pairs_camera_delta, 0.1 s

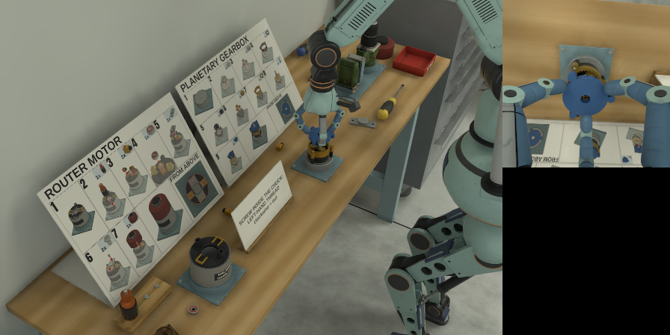R 179 -85 1594, 3 77 64, -85 35 -38, 54, tips 0 -37 141, 30 17 138, -29 17 138. Base. Camera 1086, 0 -75 -66

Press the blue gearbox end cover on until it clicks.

position x=+0 y=+8 z=+7 rotation rx=-0.4 ry=+1.2 rz=+0.5 grip=-15 thumb thumb_x=+0 thumb_y=+9 thumb_z=-3 index index_x=-10 index_y=-6 index_z=-4 middle middle_x=+10 middle_y=-5 middle_z=-3 | base forward=+0 left=+0 turn_left=+0.0
